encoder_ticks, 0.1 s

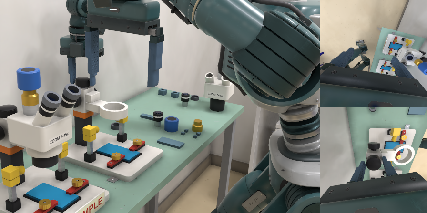R joints 111 11 -116 69 -62 78 146, 542 -55 197, 0 0 -100, -99 10 0, 48. L joints 150 76 -118 113 -64 112 -71, 329 366 351, 1 -1 -100, 94 -35 1, 110. Torso joints 361. Base. Camera 175 1018 541, 12 -93 -35, -99 -15 4
3308,2174,723,2837,1337,2935,3714,48,3760,2910,706,3335,1316,3326,1236,110,361,0,0,2048

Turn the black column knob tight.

3286,2181,764,2833,1301,2960,3394,48,3760,2910,705,3335,1315,3326,1235,110,361,0,0,2048
